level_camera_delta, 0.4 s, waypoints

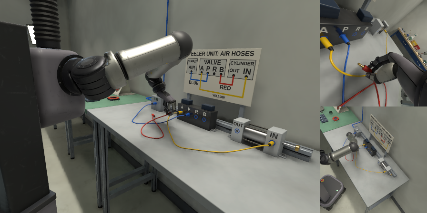R 55 243 798, 4 100 5, 77 0 -64, 8, tips 12 28 104, 21 48 105, 5 48 104, -8 35 47. Base. Camera 319, 1 26 97, 100 -5 0

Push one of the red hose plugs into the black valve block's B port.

R571514418499543500492t502517494i498491496m500493497r500500500 B500500500
